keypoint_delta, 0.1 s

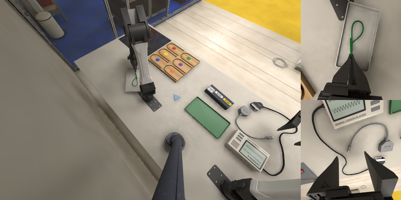R 621 505 56, -1 100 2, -60 -3 80, 75. L -105 588 510, 3 89 -45, -100 0 -5, 3. Camera 623, 0 90 43, 100 0 0

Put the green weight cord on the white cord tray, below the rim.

R500500500 L498507512505496493496496492
